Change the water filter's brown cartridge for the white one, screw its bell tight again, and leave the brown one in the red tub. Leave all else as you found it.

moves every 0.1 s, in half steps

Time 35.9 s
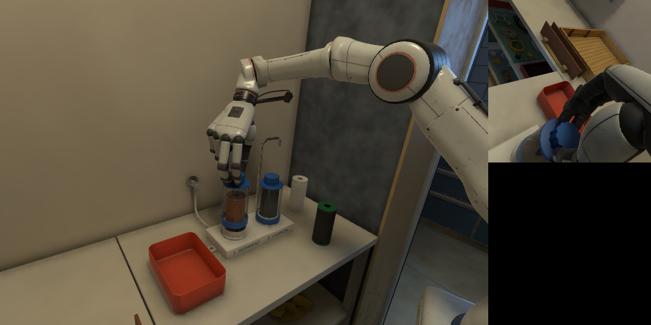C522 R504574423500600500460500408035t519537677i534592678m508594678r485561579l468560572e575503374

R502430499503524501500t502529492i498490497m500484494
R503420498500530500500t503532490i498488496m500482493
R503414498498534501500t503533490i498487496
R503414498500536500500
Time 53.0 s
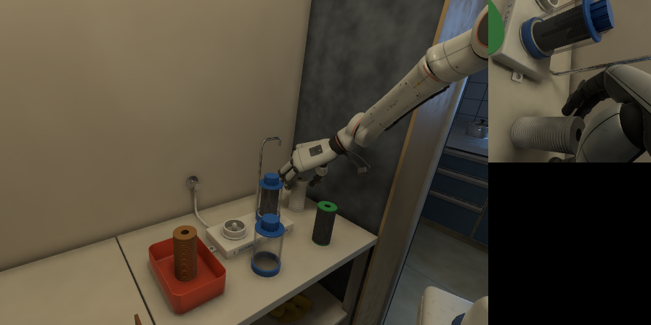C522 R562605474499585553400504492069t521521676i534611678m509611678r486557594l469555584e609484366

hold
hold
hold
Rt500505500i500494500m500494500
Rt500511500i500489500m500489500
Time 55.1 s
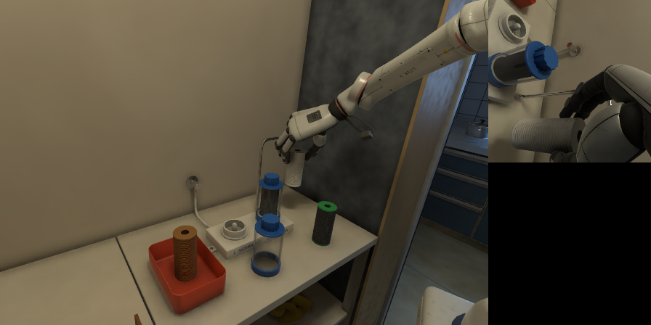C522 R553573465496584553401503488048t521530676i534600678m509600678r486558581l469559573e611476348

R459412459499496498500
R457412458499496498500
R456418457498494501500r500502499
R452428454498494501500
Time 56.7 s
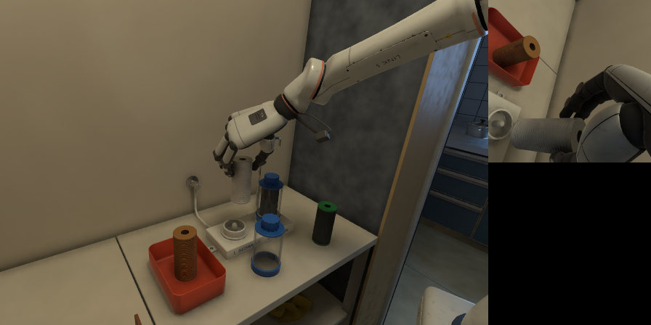C522 R507570424489586550404504471048t521530676i534600678m509600678r486561579l469560572e607473333

R486570480
R494554490
R500538496
R502522499500498500500
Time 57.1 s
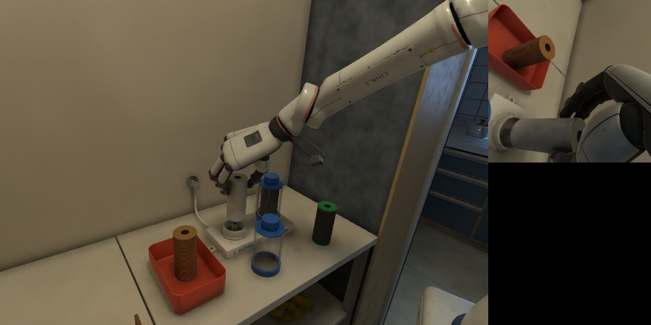C522 R505583421487586550405504469048t521530676i534600678m509600678r486561579l469560572e604474336

R502512499
hold
hold
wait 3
R503498501
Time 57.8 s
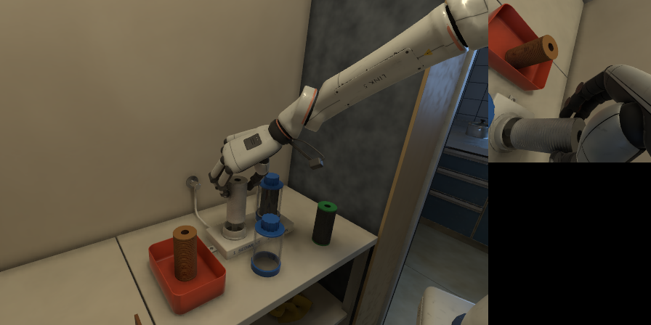C522 R505584421487586550405504469048t521530676i534600678m509600678r486561579l469560572e603475337

hold
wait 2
R502500499
R500504500
R500512500498500501500
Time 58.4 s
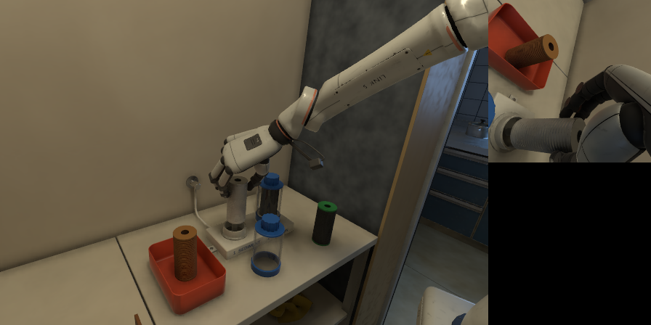C522 R505585422487586550405504469048t521530676i534600678m509600678r486561579l469560572e603475337

R500518500
R500522500
R500524500
R502526499
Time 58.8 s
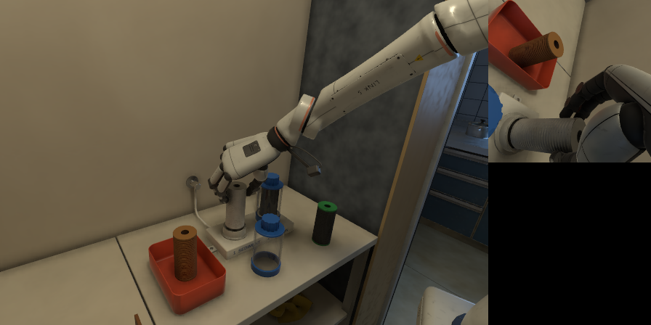C522 R504590422487586549405503469048t521530676i534600678m509600678r486561579l469560572e601475340

R503526498
R503524498
R502520499
R502512499
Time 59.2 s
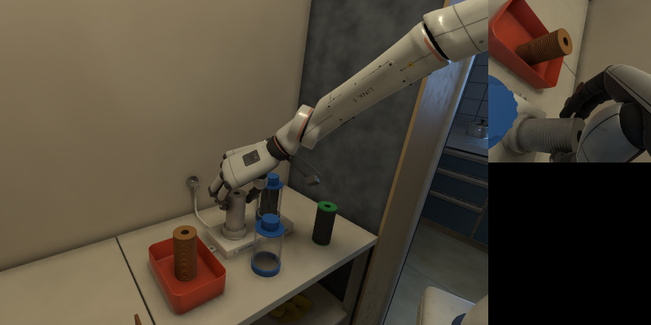C522 R504596422487586549405503469048t521530676i534600678m509600678r486561579l469560572e599476342

R502508499
hold
hold
Rt502515497i499492498m500493498
R502500499500502500500t501505499i499497499m500498499
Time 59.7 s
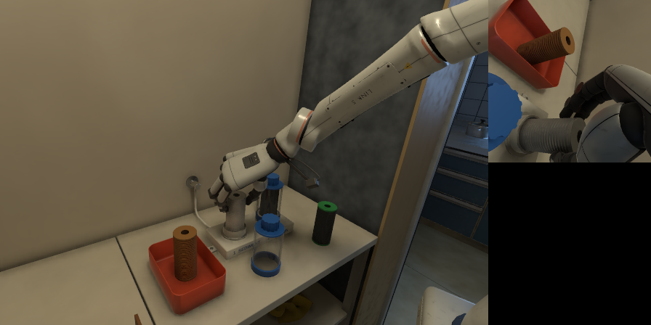C522 R504597422487586549405503469048t521530676i534600678m509600678r486561579l469560572e598477342

Rt500499500i500501500m500501500
R500500500500502500500t500499500i500502500m500501500
R500496500500504500500t500499500i500502500m500502500
R500492500t500498500i500502500m500502500
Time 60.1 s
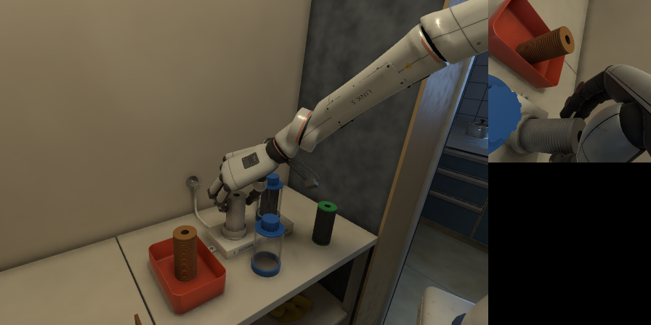C522 R504597422488586550405503470052t521528676i534602678m509601678r486561579l469560572e598477342

R502484499t500495500i500506500m500507500r500499502l500499502
R502474499t500491500i500509500m500510500r500500505l499500504
R502458499t500494500r500498505l500498505
R503442498497500499500r500497509l502497508
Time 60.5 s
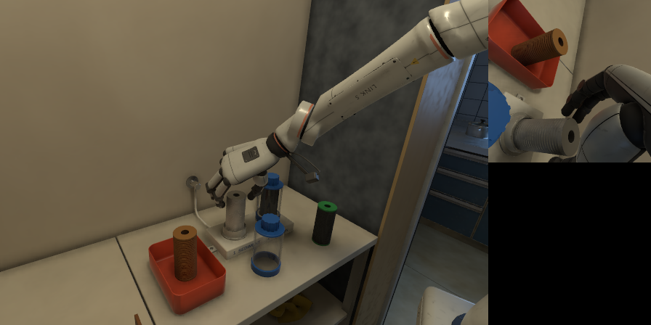C522 R504591422488586550404503471069t521521676i534611678m509611678r486560584l468559576e601476340

R508428490495500499500l502497505
R514422485489500497500r499501505l501499503
R525424476480498493500r500500503l500500502
R536438467472498491500r500500503l500500503
